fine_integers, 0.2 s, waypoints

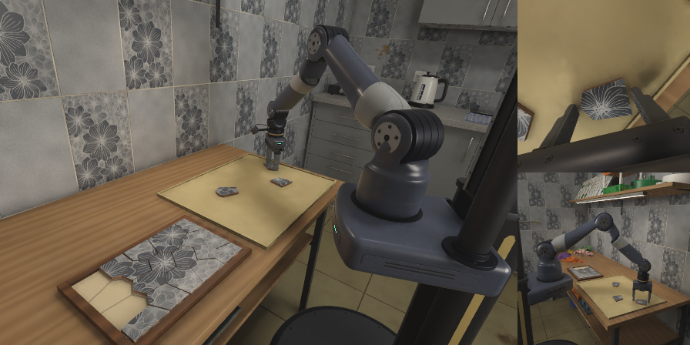R 394 -449 24, 0 0 -100, 45 -89 0, 80. Base. Camera 277 659 479, 14 -90 -41, -98 -19 8
39404,-44917,2424,-30564,-7223,31,7979,0,0,0

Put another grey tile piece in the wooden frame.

39445,-44978,2347,-30612,-7008,92,6479,0,0,0
